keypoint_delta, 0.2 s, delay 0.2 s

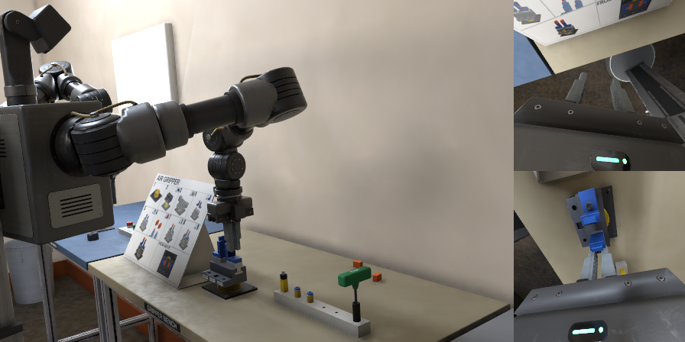R -86 374 1332, 1 100 0, 80 -1 60, 9. L -446 273 1532, 0 100 0, 9 0 -100, 44. Base. Camera 500, -1 14 99, 100 7 0

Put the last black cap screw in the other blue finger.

R500509500510501505496501494 L500500500 B500500500
